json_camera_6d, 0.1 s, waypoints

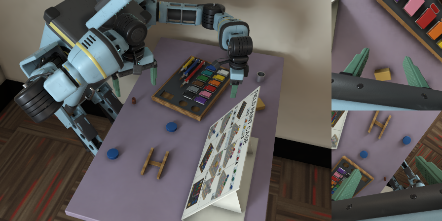R -94 -76 1105, 1 70 71, -90 32 -30, 110. L 273 -89 1425, 0 70 72, 11 -71 69, 69. Base. Camera 1060, -1 -70 -71
{"right": {"position": [-0.094, -0.076, 1.105], "rotation": [0.436, 0.640, -0.633, -0.900, 0.316, -0.300], "gripper": 0.110}, "left": {"position": [0.273, -0.089, 1.425], "rotation": [-0.994, -0.080, 0.079, 0.113, -0.714, 0.691], "gripper": 0.069}, "base": [0.000, 0.000, 0.000]}

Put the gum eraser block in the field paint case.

{"right": {"position": [-0.094, -0.075, 1.104], "rotation": [0.435, 0.641, -0.632, -0.900, 0.317, -0.299], "gripper": 0.110}, "left": {"position": [0.382, -0.086, 1.429], "rotation": [-0.979, 0.153, -0.137, -0.205, -0.703, 0.681], "gripper": 0.069}, "base": [0.000, 0.001, 0.001]}
